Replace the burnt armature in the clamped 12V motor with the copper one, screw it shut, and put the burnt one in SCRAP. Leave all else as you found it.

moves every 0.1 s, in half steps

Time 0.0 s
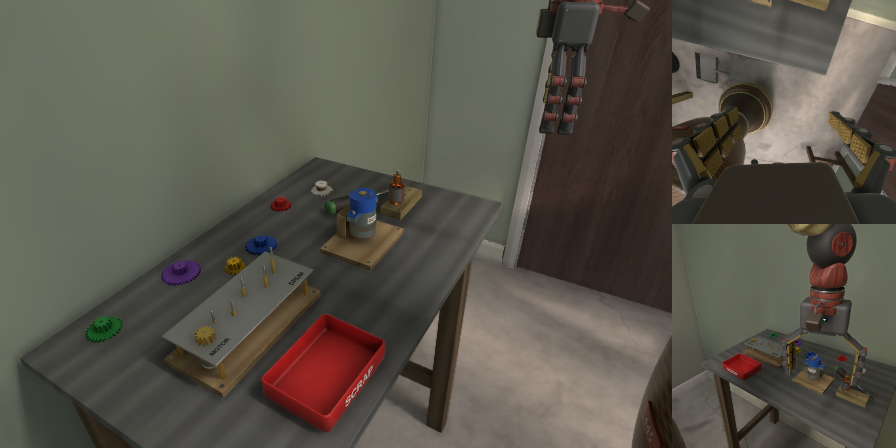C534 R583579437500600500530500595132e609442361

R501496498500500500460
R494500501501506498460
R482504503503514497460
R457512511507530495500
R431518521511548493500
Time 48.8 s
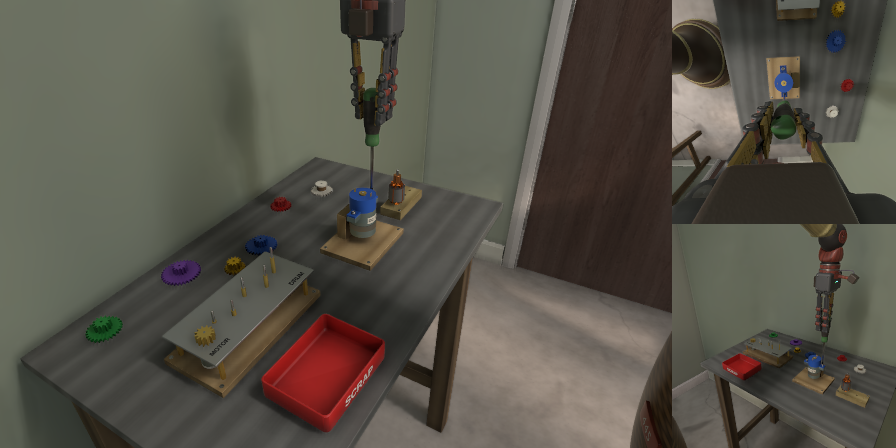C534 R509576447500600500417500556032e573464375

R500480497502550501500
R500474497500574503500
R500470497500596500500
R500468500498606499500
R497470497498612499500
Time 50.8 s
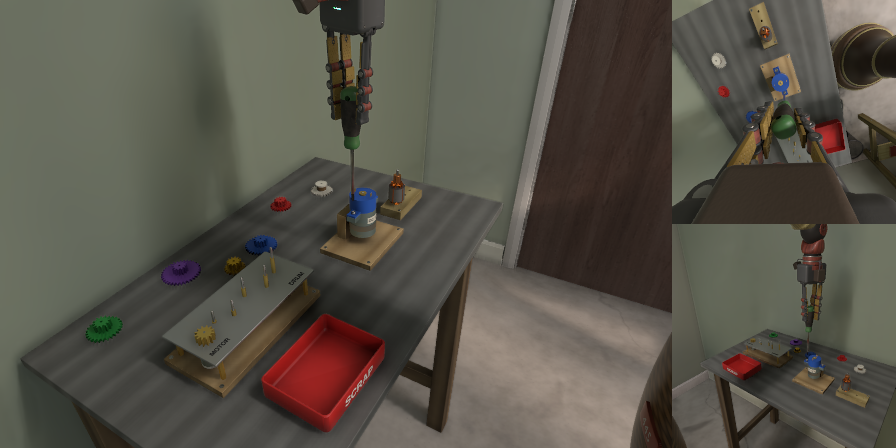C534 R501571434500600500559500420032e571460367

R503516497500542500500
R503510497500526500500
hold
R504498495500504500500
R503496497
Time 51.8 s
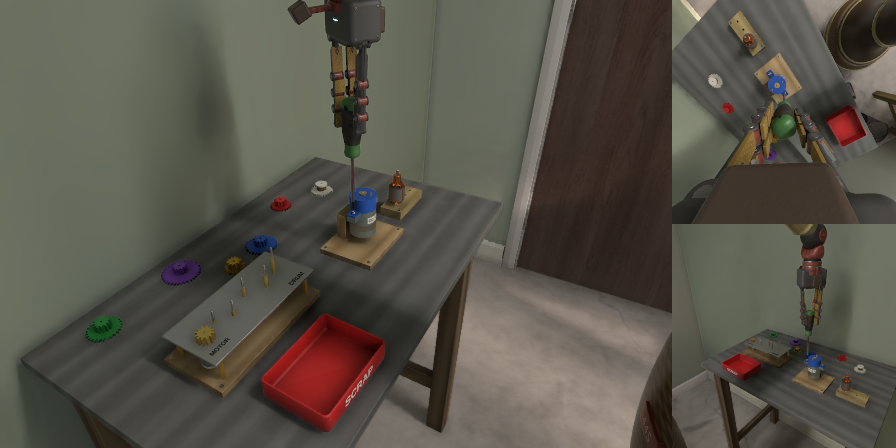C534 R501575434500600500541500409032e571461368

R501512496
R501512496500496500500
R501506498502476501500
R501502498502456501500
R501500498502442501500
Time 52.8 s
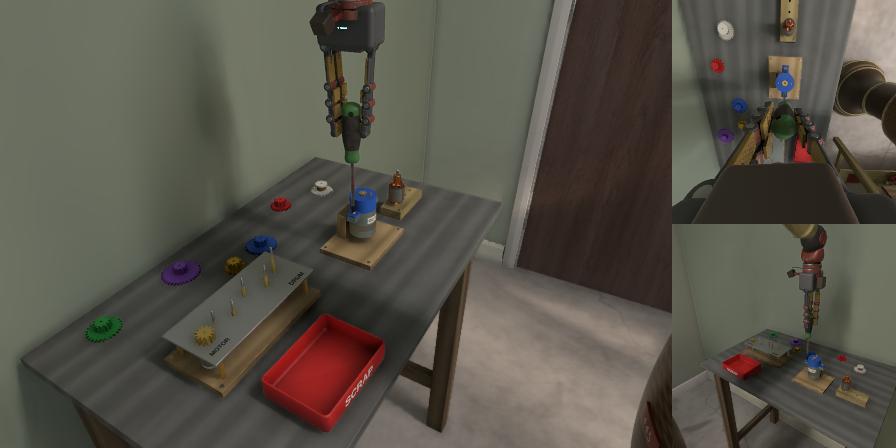C534 R500577434500600500591500458032e570462369

R500500497502438501500
R500500497502438501500
R500500497502438501500
R500500497502440501500
R498500499502440501500
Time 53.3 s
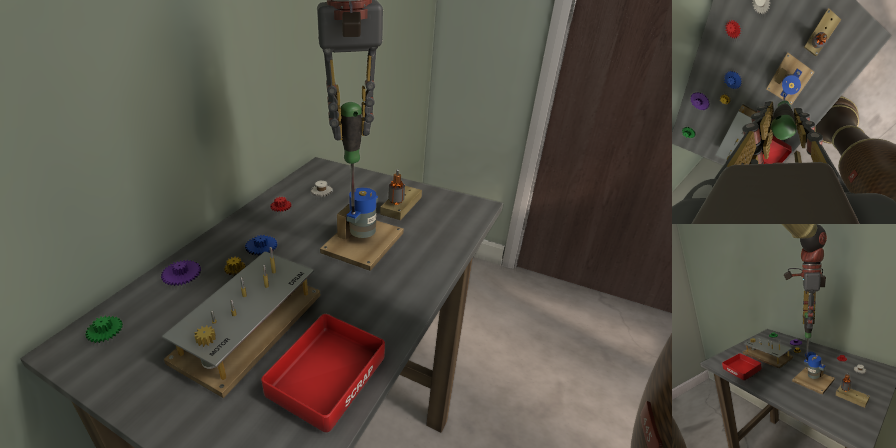C534 R500577434500600500600500509032e569462369

R500500497502440501500
R500500497502438501500
R500500497502436501500
R498500496502420501500
R499500494502402501500
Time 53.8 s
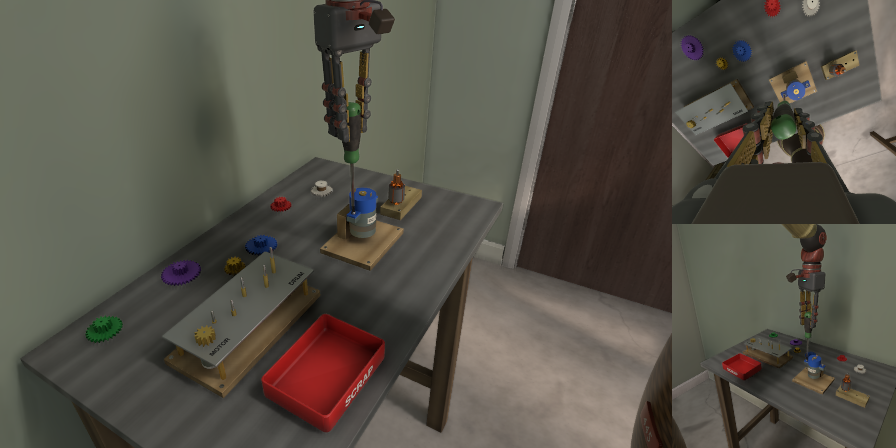C534 R499577434500600500582500557032e569462369

R499500494502390501500
R501500493500388500500
R502500494500388500500
R502500494500388500500
R502500494502390501500
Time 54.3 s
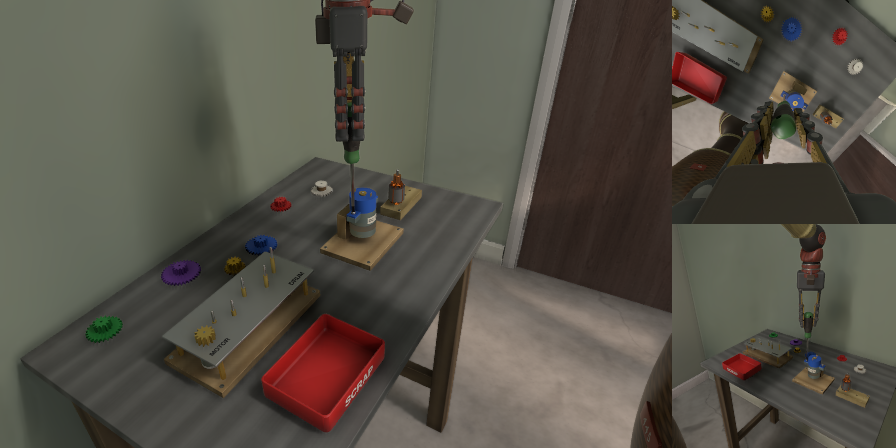C534 R499577433499600499491501600032e569462369

R502500494503390500500
R502500494503388500500
R504500495502388501500
R505500497502388501500
R505500497502388501500
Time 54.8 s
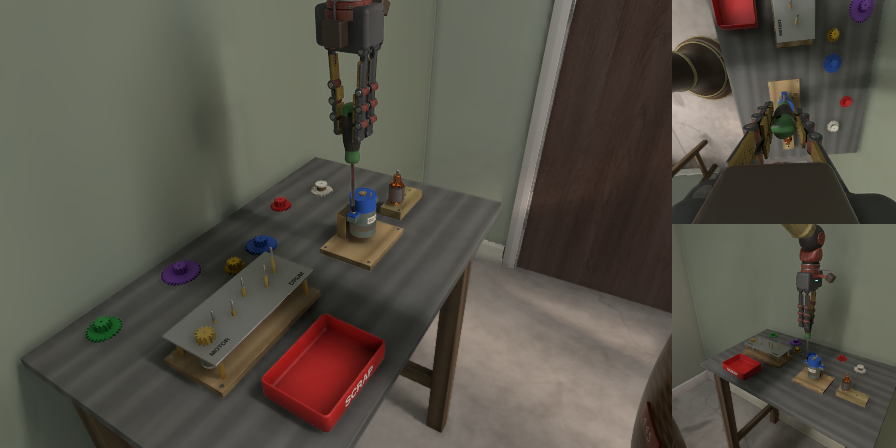C534 R500577432500600499419500558032e570462368

R504500498502388501500
R504500498502388501500
R504500498503388503500
R504500498503396503500
R503500497502432501500
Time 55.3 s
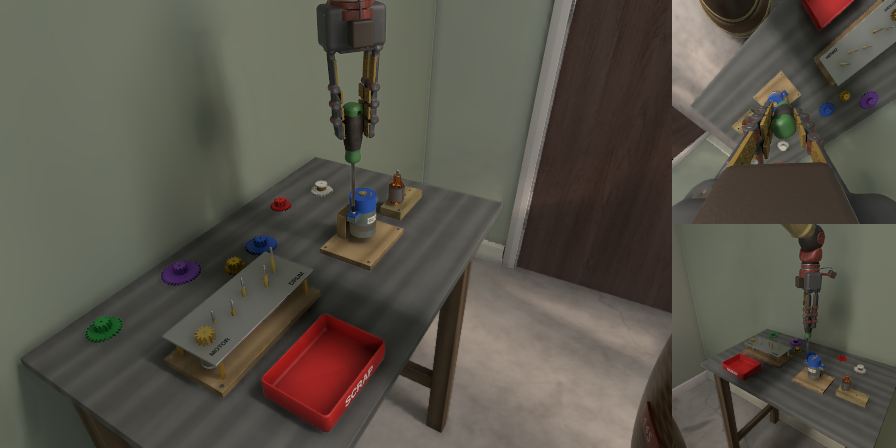C534 R501577432500600500408500462032e570461368

R503500497502470501500
hold
hold
R501492496502502501500
R501486496500510500500
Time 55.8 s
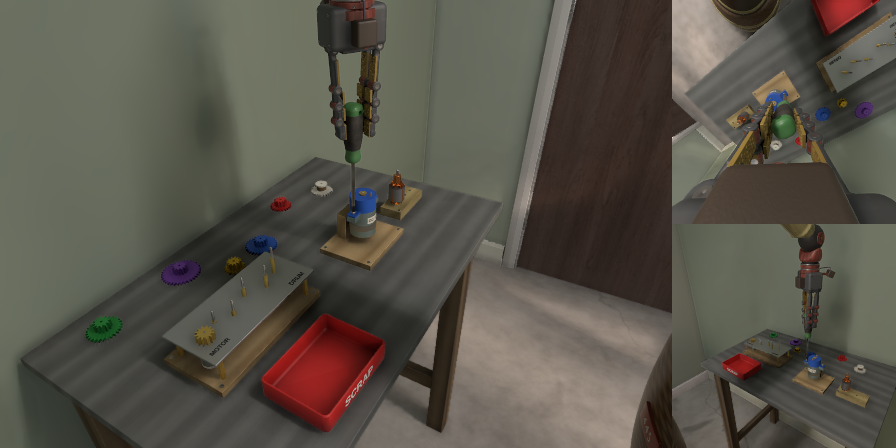C534 R501577432500600500410500456032e570461368

R499484494500548500500
R499488494500590500500
R498494496500614500500
R497496497500620500500
R496496499500620500500
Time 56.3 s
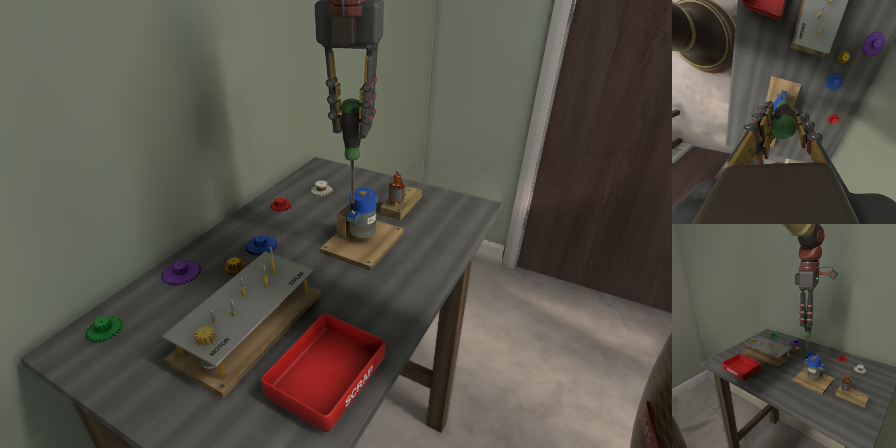C534 R500575432500600500407500537032e570461368

R497496497500620500500
R498496499500620500500
R500496500500620500500
R500496503500620500500
R500496503500620500500
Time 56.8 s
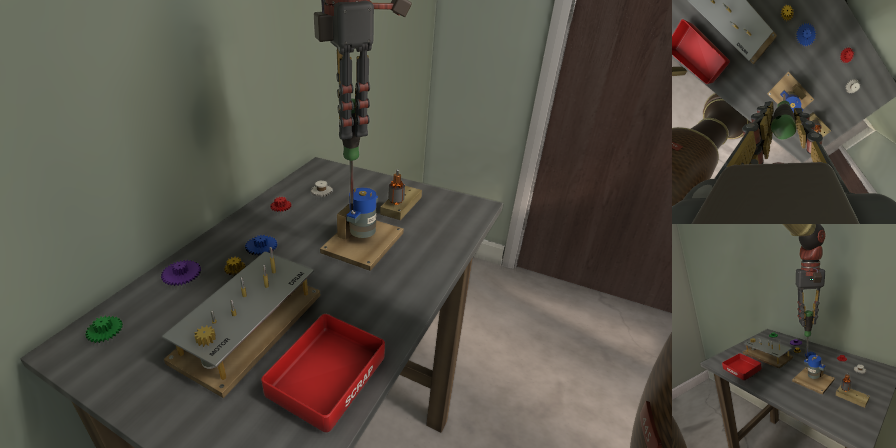C534 R499575433499600500484500599032e570461368

R500496503500620500500
R502496501500620500500
R504496501500620500500
R504496501500620500500
R504494501500620500500
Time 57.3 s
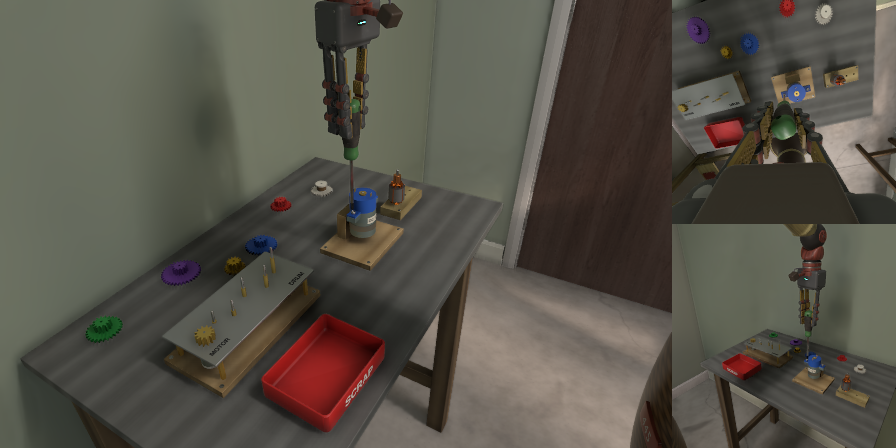C534 R499576434499600500577501563032e570462368

R504494501500620500500
R506496499500620500500
R507496498500620500500
R508496496500620500500
R507496495500620500500
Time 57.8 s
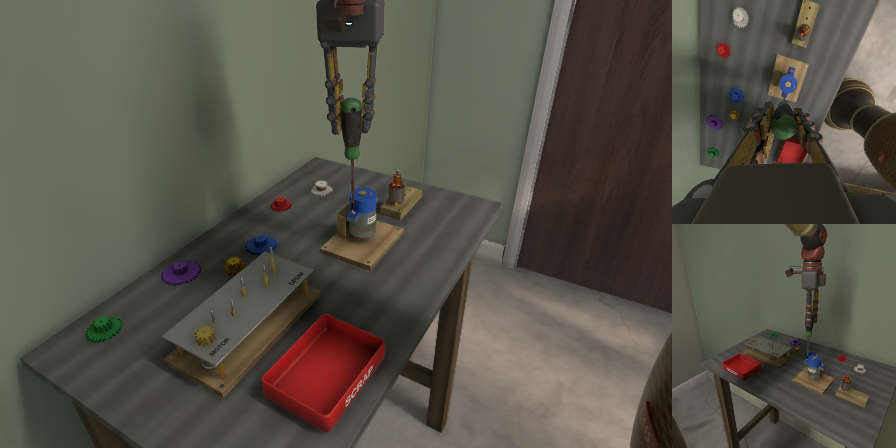C534 R501575434500600500594500465032e570461368

R507496495500620500500
R504496495500616500500
R504496495500598500500
R502500494500572500500
R504504495500540500500
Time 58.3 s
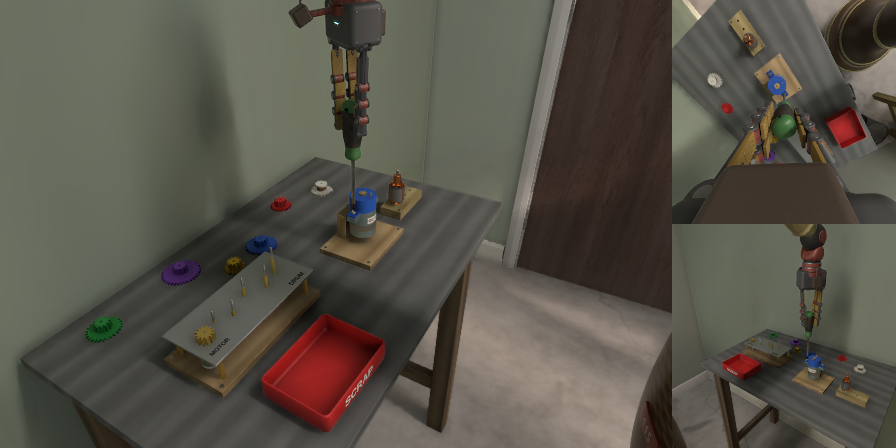C534 R501576433500600500538500408032e571461368

R503508497500512500500
R501504498500480500500
R501500498500450500500
R500500500502418501500
R498500499502394501500
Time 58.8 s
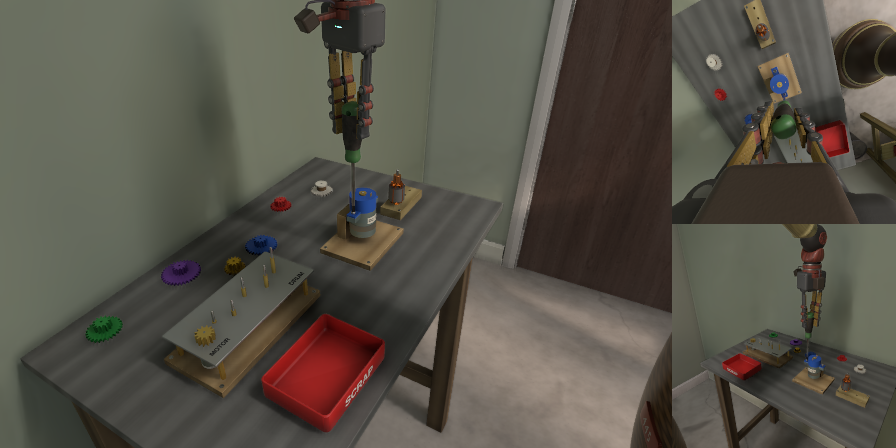C534 R501577434499600500569500428032e570462369

R497500500502382501500
R496500499502380501500
R496500499502378501500
R497500497502378501500
R497500497502378501500
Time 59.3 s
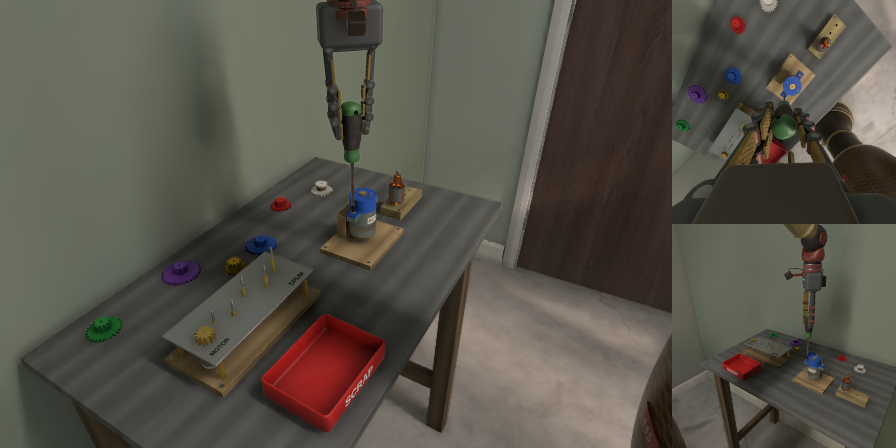C534 R500577434500600499599500513032e569462369

R498500496502378501500
R498500493502378501500
R498500493502378501500
R501500493502378501500
R501500493502378501500
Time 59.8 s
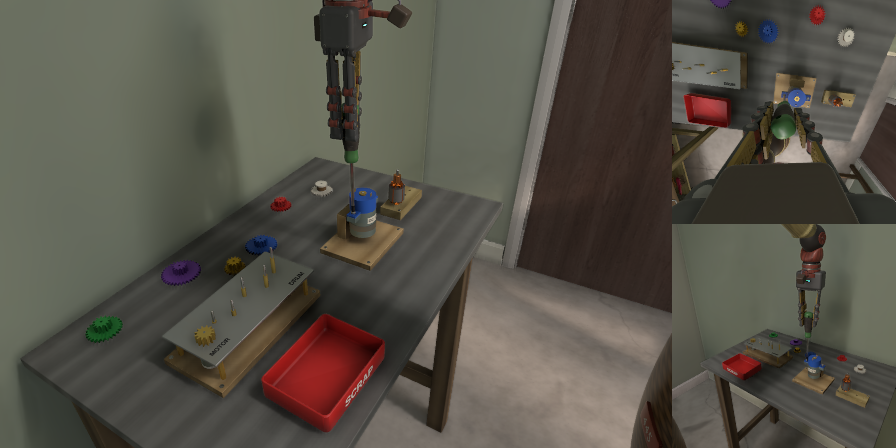C534 R499577433499600500529500596032e569462369

R501500493502378501500
R501500493501378498500
R502500494503378500500
R505500494502378501500
R507500495502378501500
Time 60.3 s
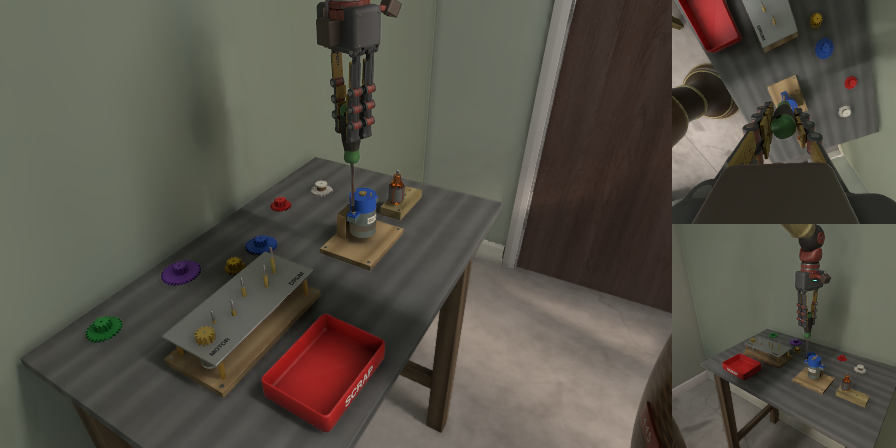C534 R500577432500600499432500573032e569462368

R505500497502378501500
R505500497503378500500
R505500497502378501500
R505500497502378501500
R505500497502386501500
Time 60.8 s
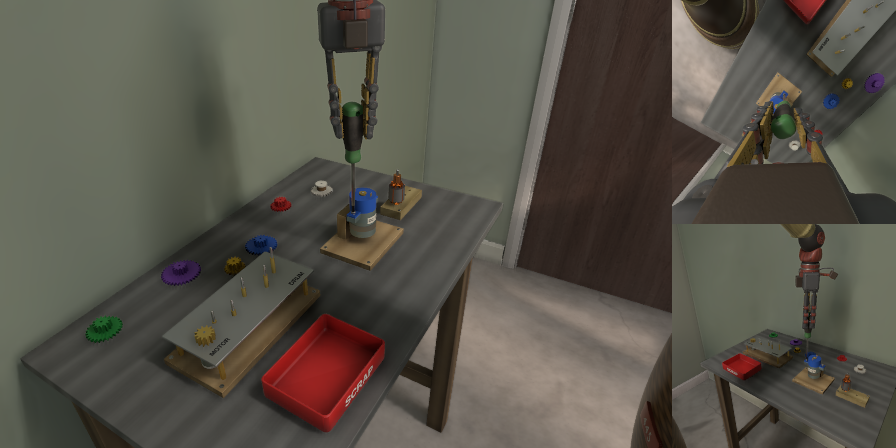C534 R501577432500600499401500488032e570461368

R503500497502426501500
R503500497502468501500
hold
hold
R500500500
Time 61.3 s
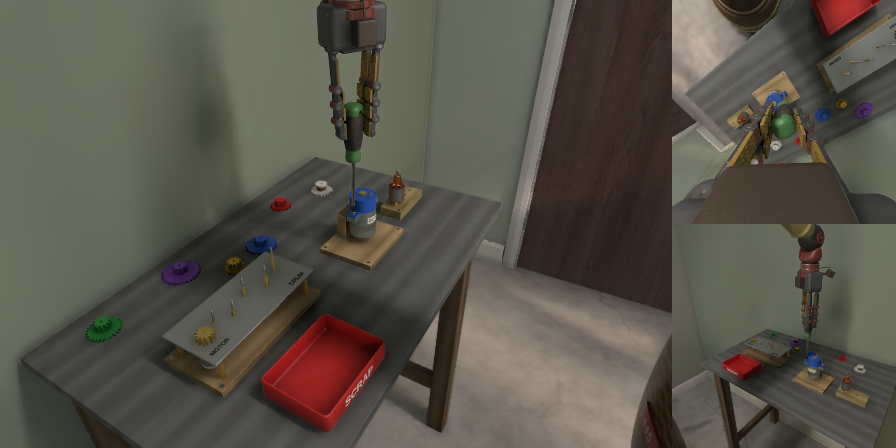C534 R501577432500600500410500456032e570461368

R499500502
R498500506
R498500506
R499500504
R500500500
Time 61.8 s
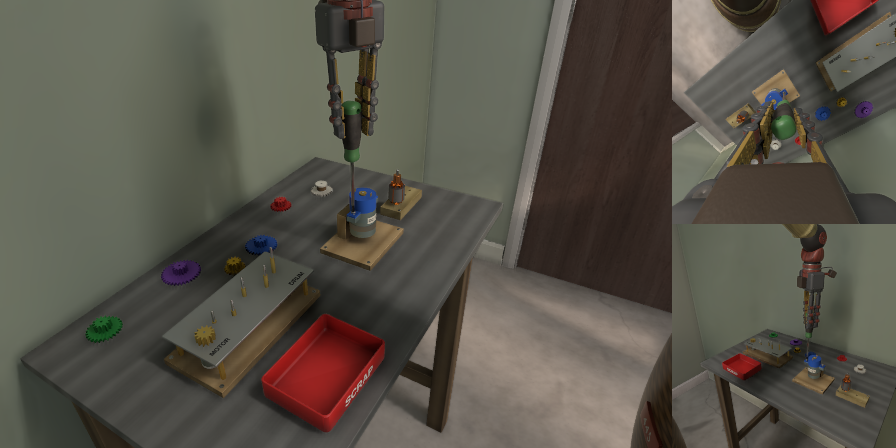C534 R500577433500600499410500456032e570462369

R501500496
R504500493
hold
hold
hold
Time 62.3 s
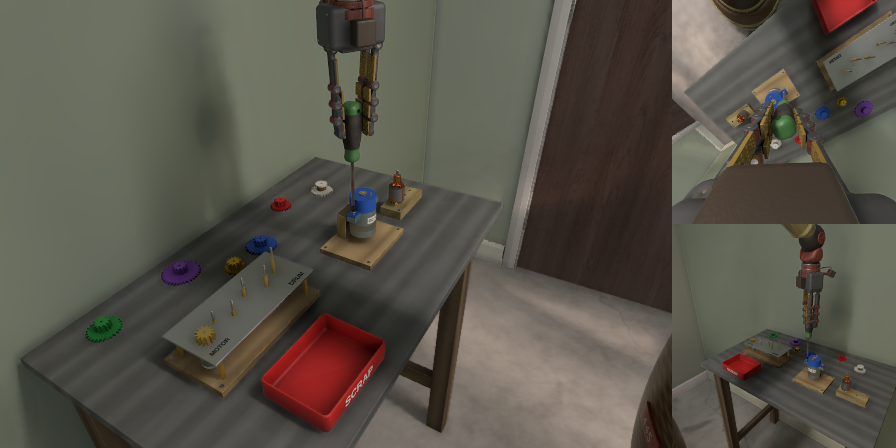C534 R500577433499600500410500456032e570462368

R501492496
R500486497500510500500
R500484497500548500500
R503488497500590500500
R503494497500614500500
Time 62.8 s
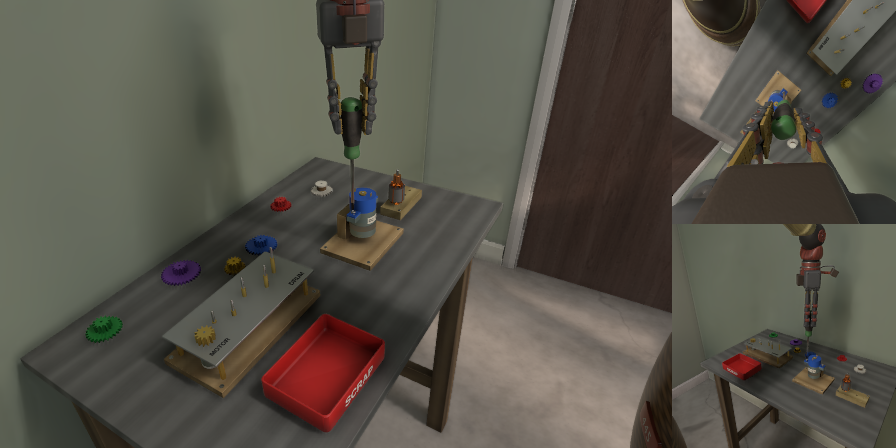C534 R500575433500600500401500485032e570461368

R503496497500620500500
R501496498500620500500
R503496497500620500500
R503496497500620500500
R503496497500620500500
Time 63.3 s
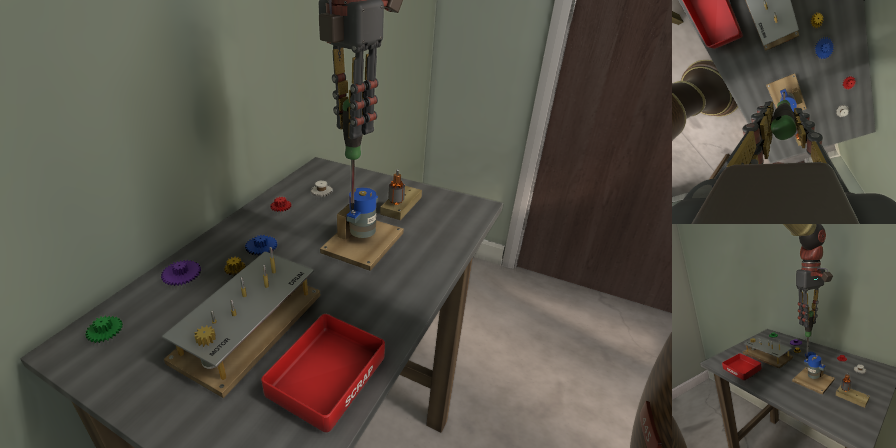C534 R500575433500600500446500584032e570461368

R503496497500620500500
R503496497500620500500
R501496496500620500500
R500494497500620500500
R500494497500620500500
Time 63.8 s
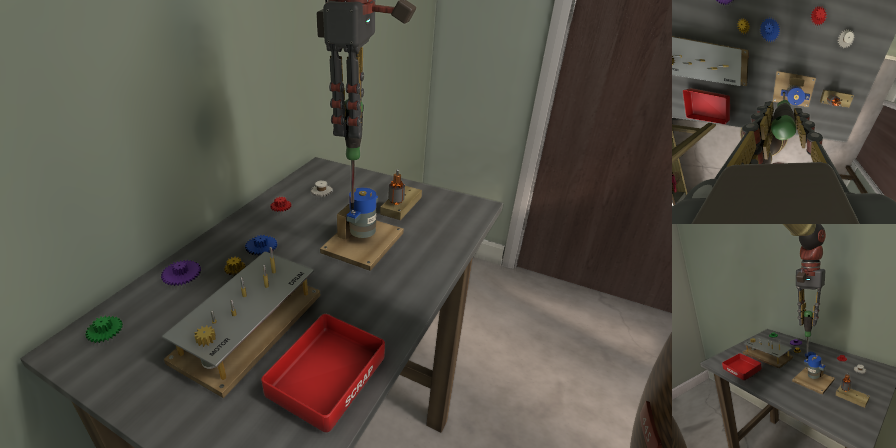C534 R500575433500600500545500589032e570461368

R501496498500620500500
R503496497500620500500
R503496497500620500500
R503496497500620500500
R501496496500620500500
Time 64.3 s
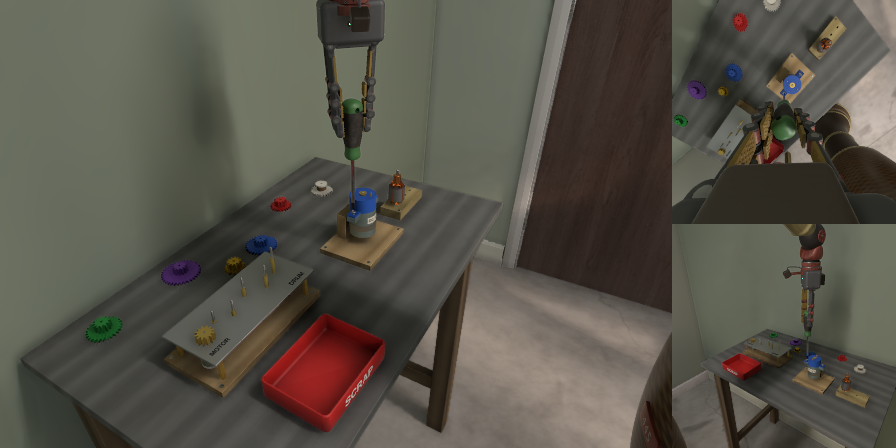C534 R500575433500600500600500506032e570461368

R500496497500620500500
R500496497500620500500
R503496497500620500500
R503496497500616500500
R503496497502598501500
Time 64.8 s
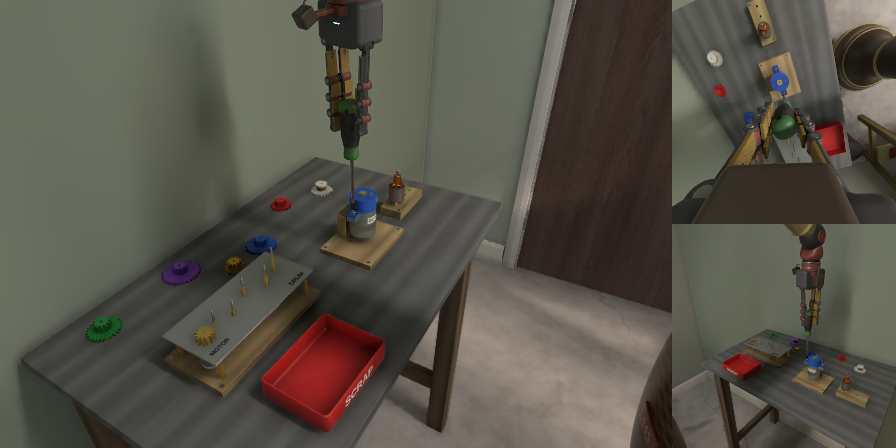C534 R500575433500600500558500418032e570461368

R501498498502572501500
R501504498500540500500
R503508497500512500500
R503506497500480500500
R503500497500450500500
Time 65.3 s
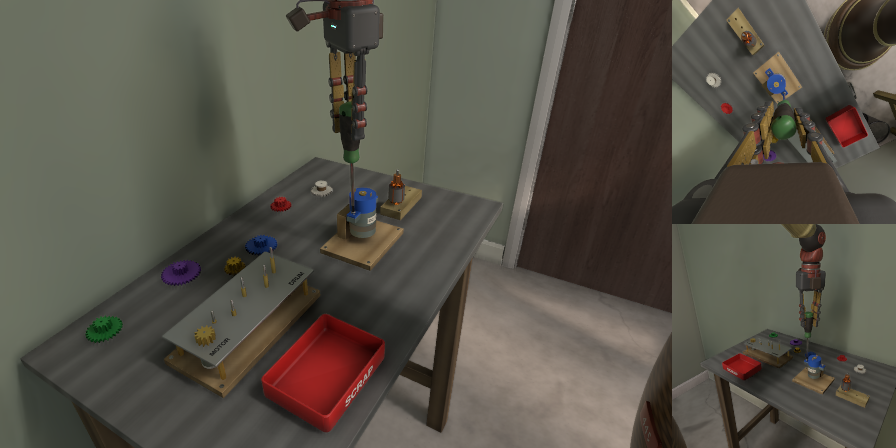C534 R500577433500600500544500410032e570462368

R503498497500418500500
R503498497500394500500
R503498497502382501500
R503498497502380501500
R501498498502380501500
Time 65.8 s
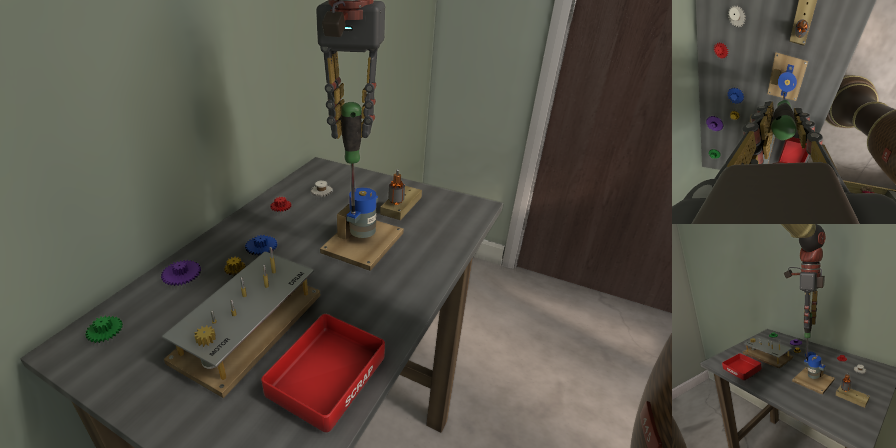C534 R500577433499600500598501482032e570461368

R501498498501380498500
R501498498501380498500
R501498498502380501500
R503498497502380501500
R501498498502380501500
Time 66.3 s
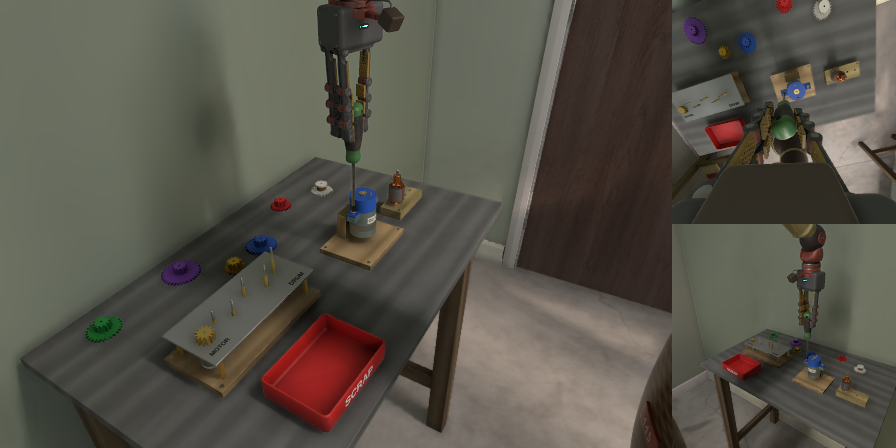C534 R500577433500600500565501576032e570462368

R501498498502378501500
R501498498502378501500
R501498498502380501500
R501498498502380501500
R501498498502380501500
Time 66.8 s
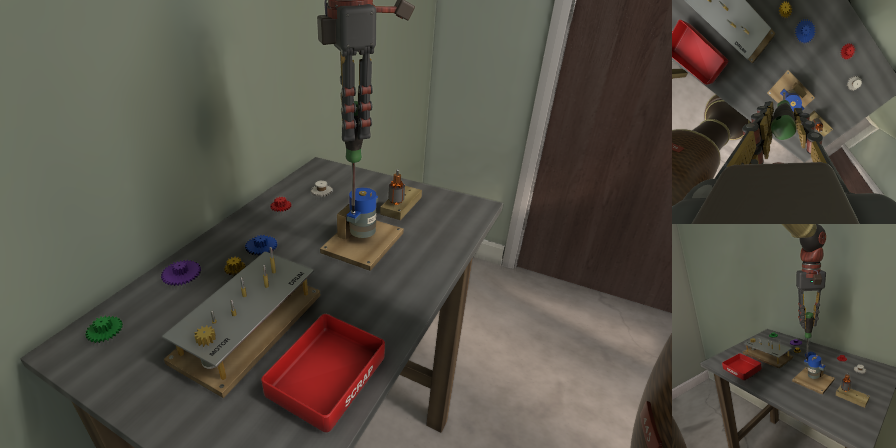C534 R500577433500600499467501594032e570462369

R501500498502380501500
R500498497502380501500
R500498497502380501500
R500498497502380501500
R501500498502380501500
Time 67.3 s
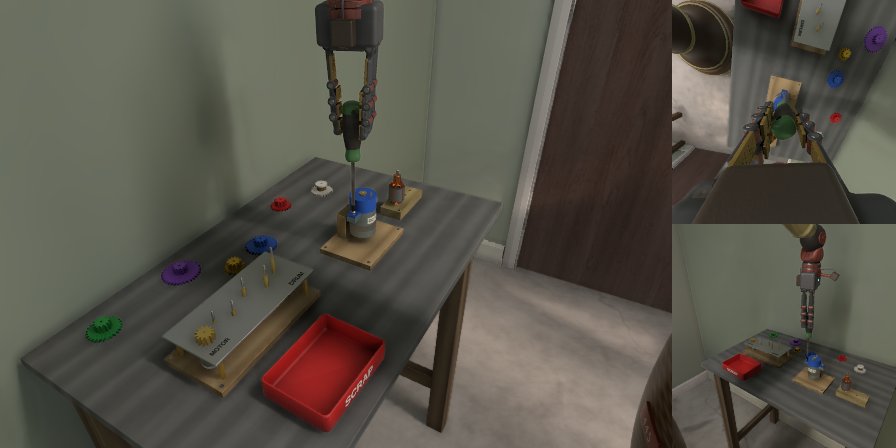C534 R500577433500600499402500519032e570462369

R501498498502378501500
R503498497502386501500
R501500496502426501500
R501500496502470501500
hold
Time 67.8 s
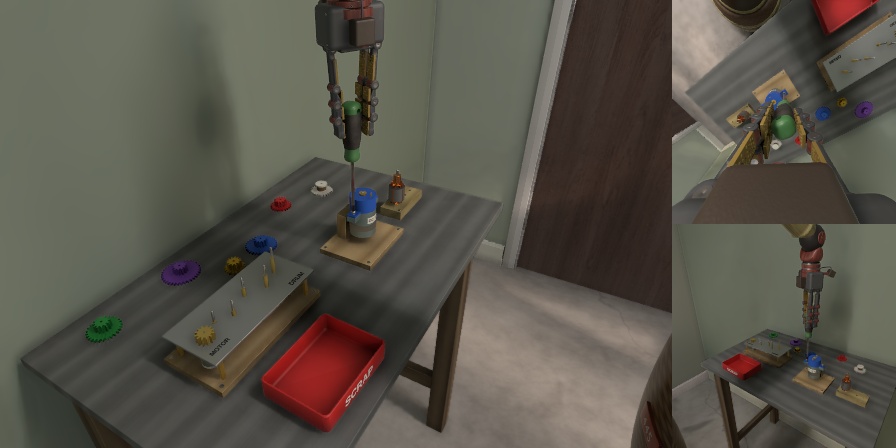C534 R500577433500600500410500456032e570462368

R501500498
hold
R501496498
R503488497
R504484495502528501500
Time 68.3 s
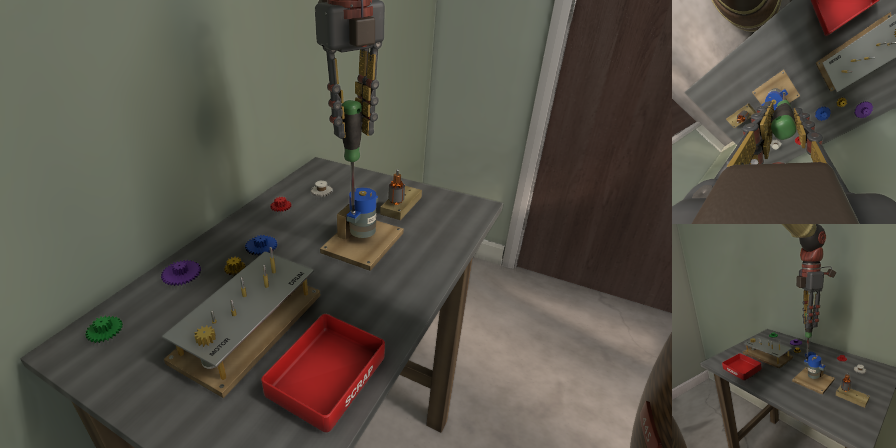C534 R500576433500600500410500457032e570462368

R502486494502572501500
R502492494500606500500
R500494497500618500500
R498496499500620500500
R500496497500620500500
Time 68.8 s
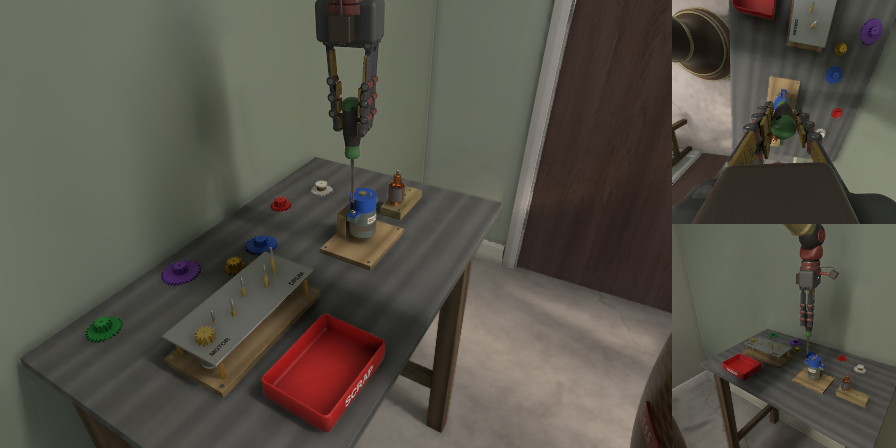C534 R500575433500600500411500546032e570461368

R500496497500620500500
R501494498500620500500
R501496498500620500500
R501496498500620500500
R501496498500620500500
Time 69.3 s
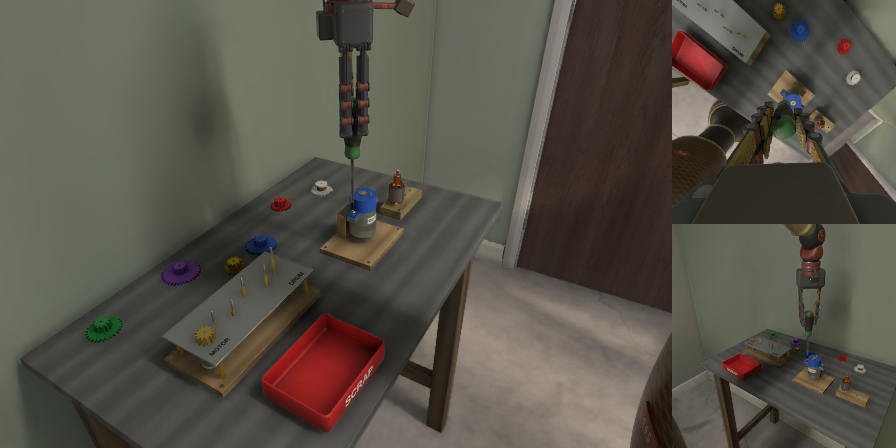C534 R500575433500600500495500600032e570461368

R501496498500620500500
R501496498500620500500
R503496497500620500500
R504494498500620500500
R504496498500620500500
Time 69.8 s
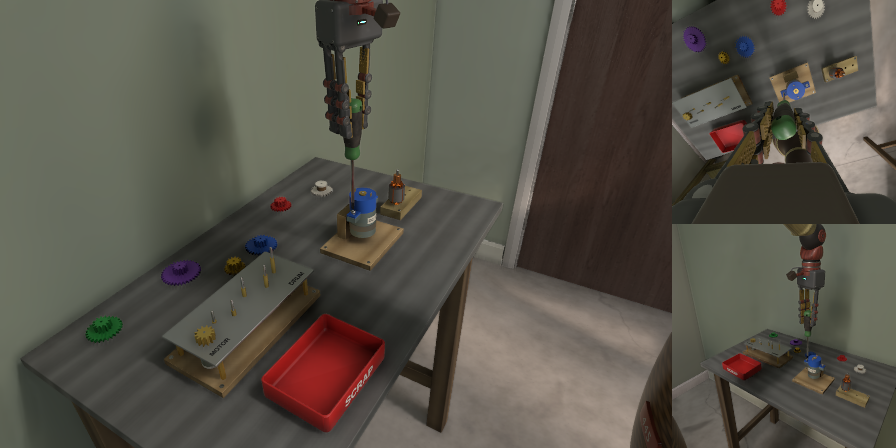C534 R500575433500600500577500564032e570461368

R503496500500620500500
R503496497500620500500
R503496497500620500500
R503496497500620500500
R503496497500620500500
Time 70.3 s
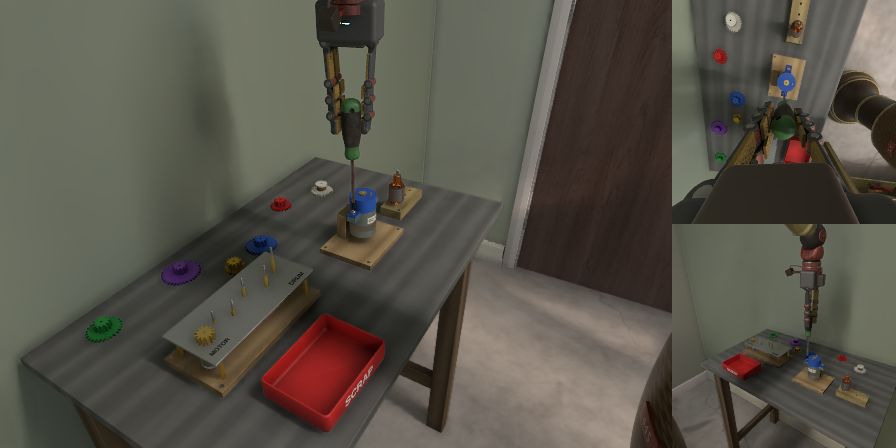C534 R500575433500600500594500465032e570461368

R503494497500620500500
R503496497502608501500
R503498497502586501500
R503502497500556500500
R503506497500526500500
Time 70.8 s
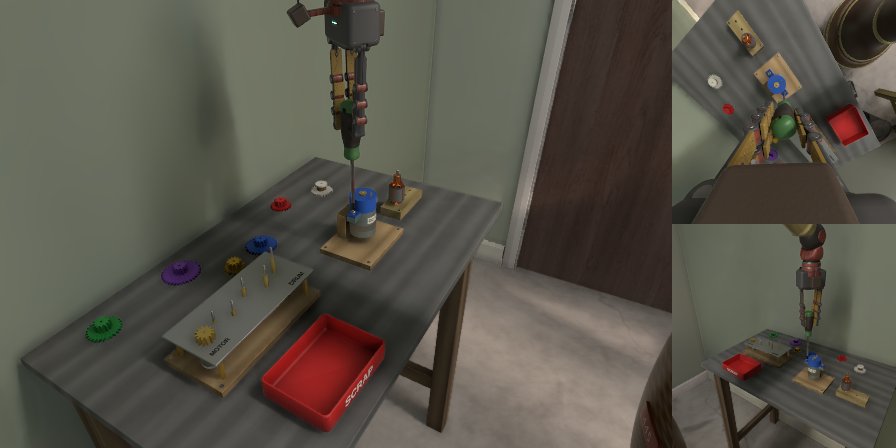C534 R500576433499600500537500407032e570461368

R503506497500494500500
R501502498500466500500
R501500498501436498500
R501500498503406500500
R501500498502386501500
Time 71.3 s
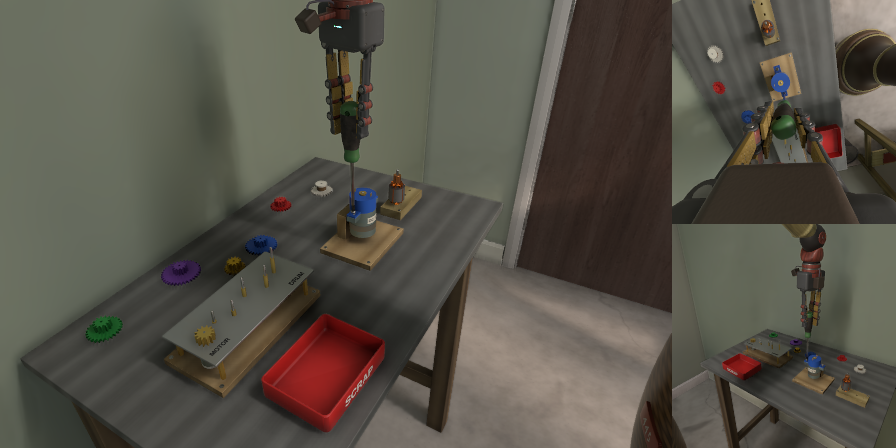C534 R500577433500600500576500435032e570462369

R501500498502380501500
R500500497503378500500
R500500497503378500500
R500500497503378500500
R501500498500378500500
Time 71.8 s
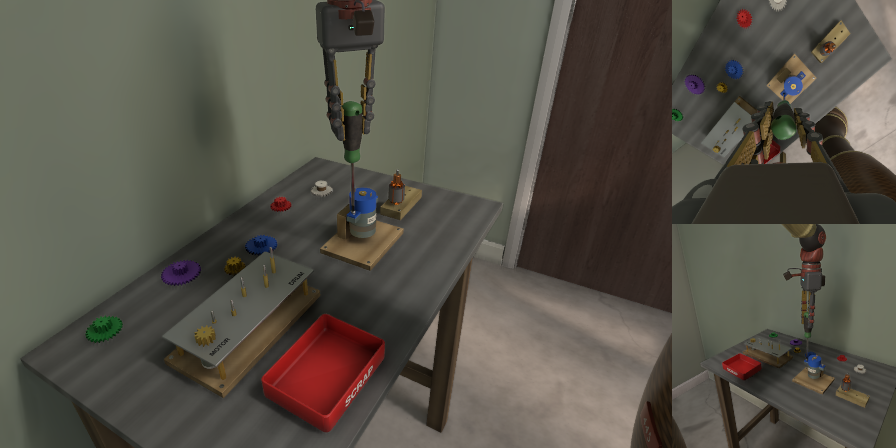C534 R500577433500600500594500533032e570462369

R501500498500378500500
R503500497502378501500
R501500496503378500500
R501500496503378500500
R501500496503380500500
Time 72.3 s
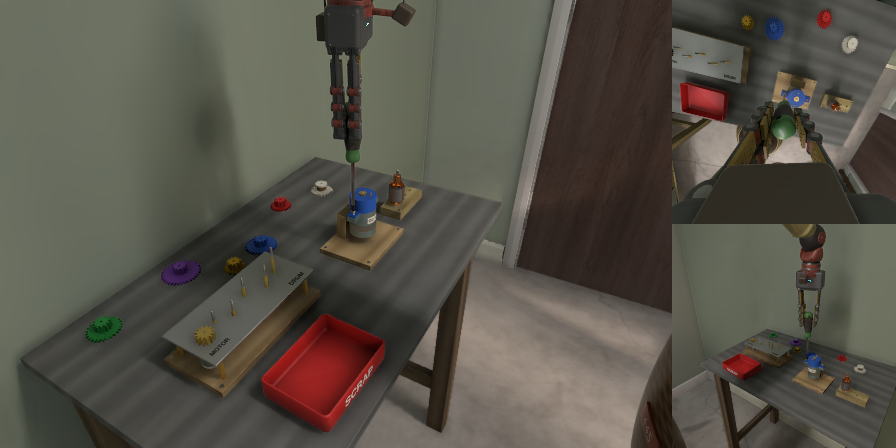C534 R500577433500600500518500598032e570462369

R503500497502380501500
R503500497502378501500
R503500497503378500500
R503500497503378500500
R503500497503378500500
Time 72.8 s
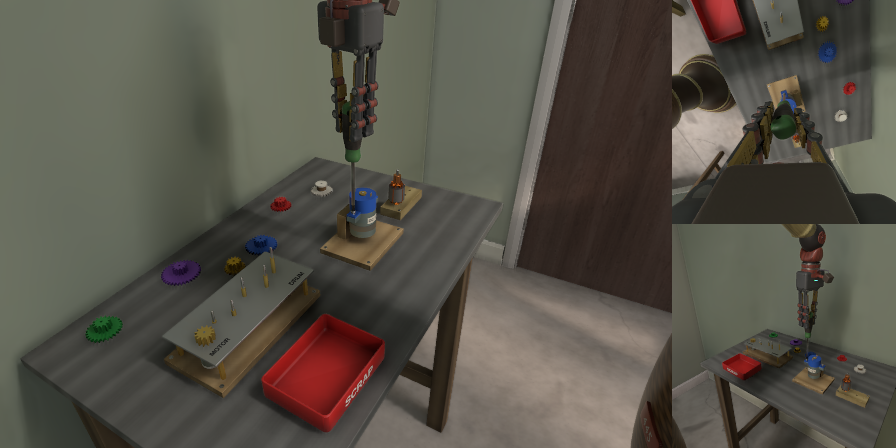C534 R500576433500600499424500566032e570462368

R501500498502378501500
R501500498502378501500
R501500498502378501500
R503500497503378503500
R503500497503404503500
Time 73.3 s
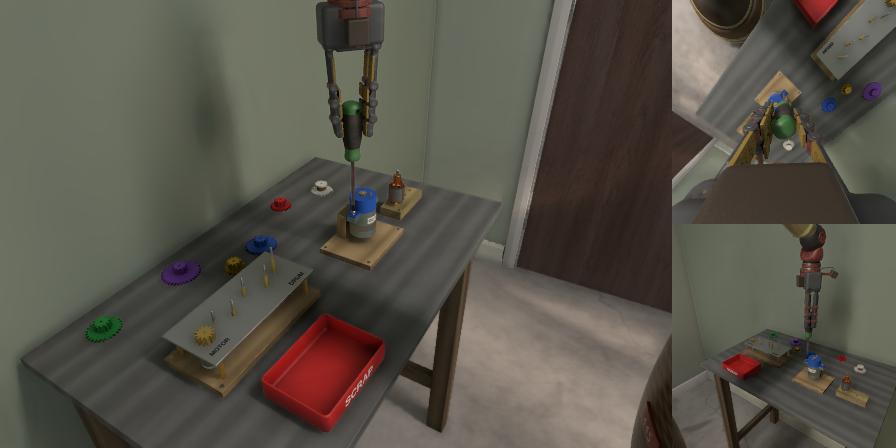C534 R500576433500600500405500468032e570462369

R503500497502448501500
hold
hold
R503500497502500501500
hold
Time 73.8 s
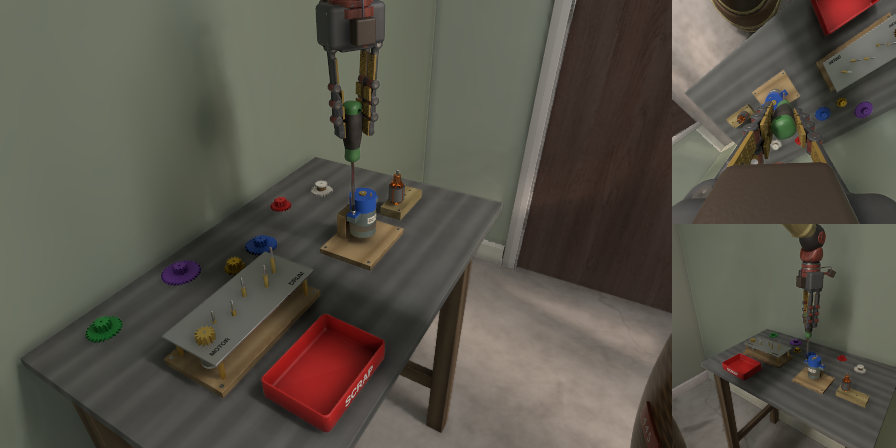C534 R500576433500600500410500456032e570462368

hold
R501492496
R501486496502510501500
R501484496500548500500
R501488496500590500500
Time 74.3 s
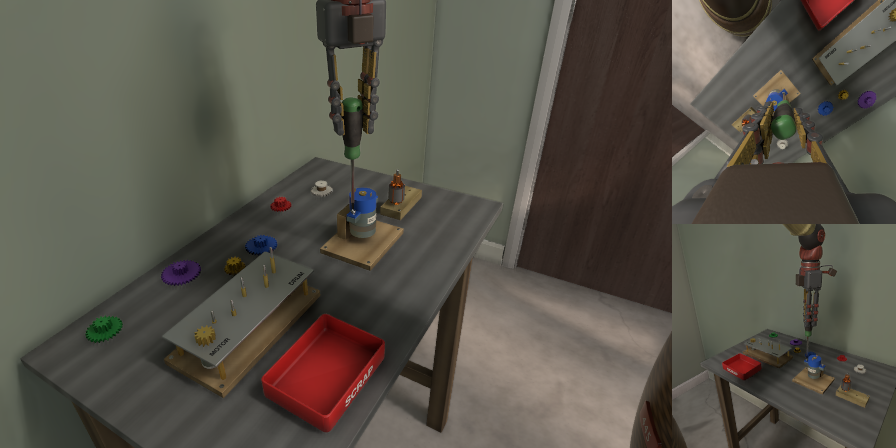C534 R500575433500600500403500476032e571461368

R500494497500614500500
R498496496500620500500
R498496496500620500500
R500496497500620500500
R500496500500620500500
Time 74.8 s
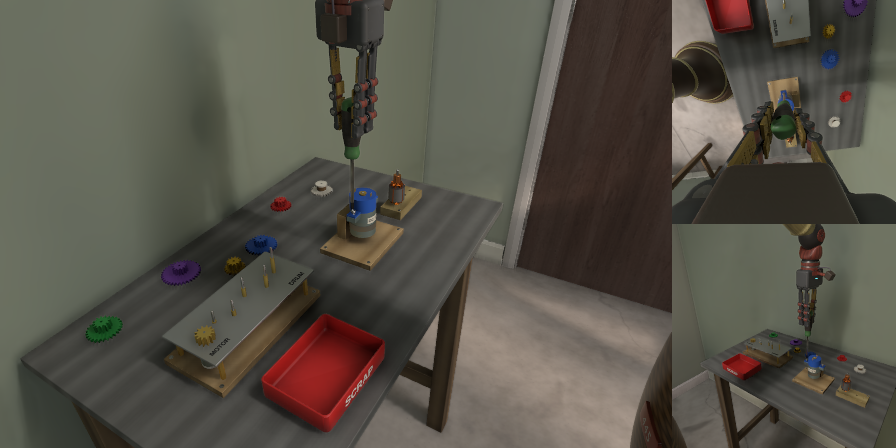C534 R500575432500600500429500571032e570461368

R500496500500620500500
R500496500500620500500
R501496498500620500500
R501494498500620500500
R503494500500620500500
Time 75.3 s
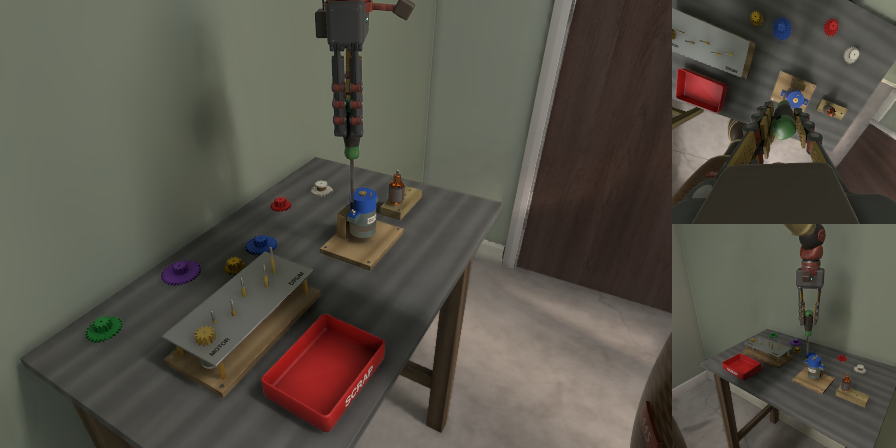C534 R500575433500600500526500597032e570461368

R503496500500620500500
R503496500500620500500
R503496500500620500500
R503496500500620500500
R504496498500620500500
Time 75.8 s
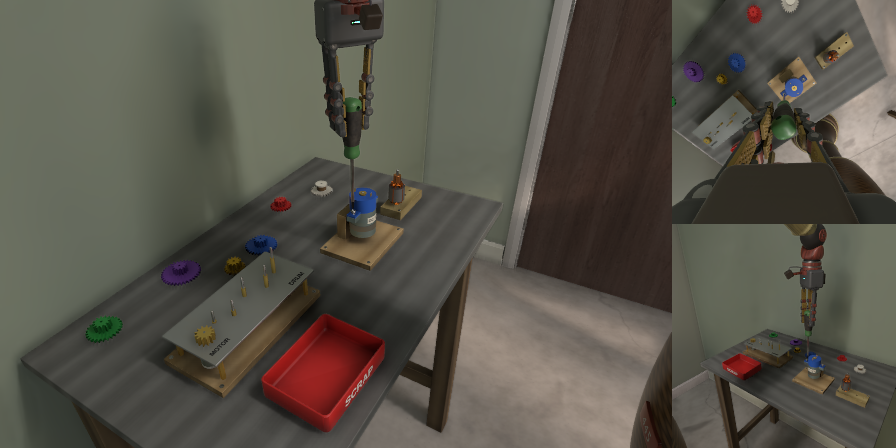C534 R500575434500600500596500527032e570461368

R504496498500620500500
R505496497500620500500
R505496497500620500500
R504496495500620500500
R504496495500616500500
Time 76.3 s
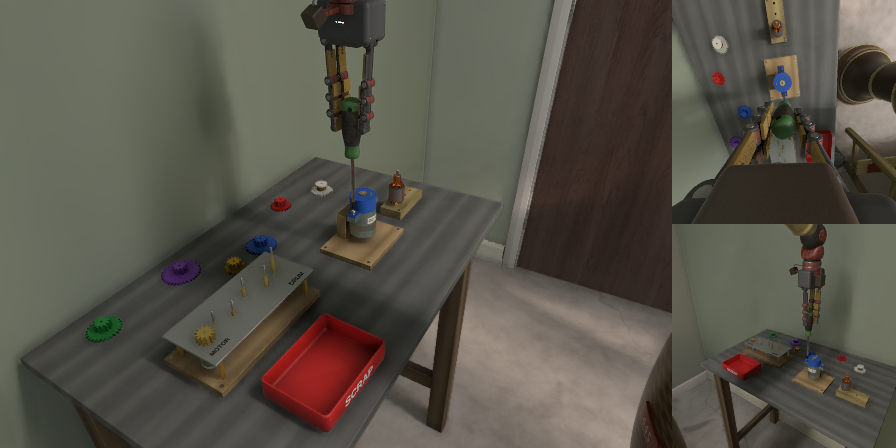C534 R501575433500600500572500430032e570461368

R504496495500598500500
R503498497502572501500
R503502497502540501500
R503508497500512500500
R501506498500480500500
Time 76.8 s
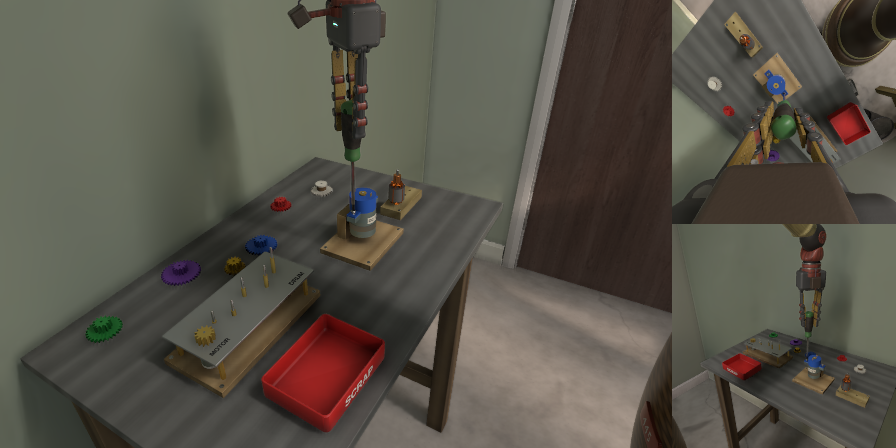C534 R501576433499600500537500407032e571461368

R501502498501450498500
R501498498503418500500
R501498498503394500500
R500498500500382500500
R498498499500380500500
